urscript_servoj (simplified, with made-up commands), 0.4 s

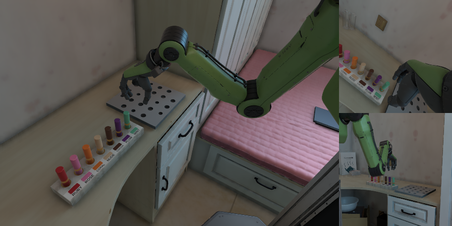R joints 11 12 117 -93 21, 508 -241 183, 0 0 -100, 94 -33 0, 45, tips 15 17 124, 24 76 125, 6 77 125, -10 40 66. Torso joints 767. Camera 370 276 601, 5 -74 -67, -99 -12 6
servoj([0.1916, 0.2171, 2.0400, -1.6253, 0.3638])
rq_move(136)
set_thumb([0.015, 0.017, 0.124])
set_index([0.024, 0.076, 0.125])
set_middle([0.006, 0.077, 0.125])
set_ring([-0.010, 0.040, 0.066])
set_torso([0.767])

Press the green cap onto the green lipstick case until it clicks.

halt
